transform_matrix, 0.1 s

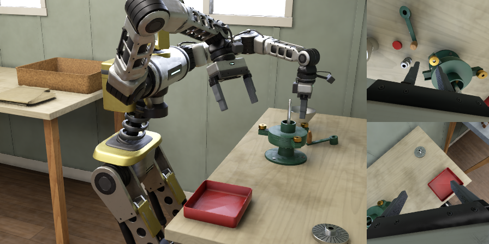R 366 -152 1092, 44 -25 -86, -50 -87 0, 110. L 503 291 945, 0 0 -100, 3 -100 0, 42. Base. Camera 637 -1287 1425, -34 88 -32, 93 36 0
right matrix: 0.749 -0.499 0.436 0.366 -0.430 -0.866 -0.253 -0.152 0.504 0.002 -0.864 1.092; gripper: 0.110
left matrix: 0.999 0.033 -0.002 0.503 0.033 -0.999 0.001 0.291 -0.002 -0.001 -1.000 0.945; gripper: 0.042
base: 0.000 0.000 0.000

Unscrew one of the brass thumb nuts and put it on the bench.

right matrix: 0.749 -0.499 0.436 0.366 -0.431 -0.866 -0.253 -0.152 0.504 0.001 -0.864 1.092
left matrix: 0.998 0.065 -0.001 0.512 0.065 -0.998 0.001 0.277 -0.001 -0.001 -1.000 0.934
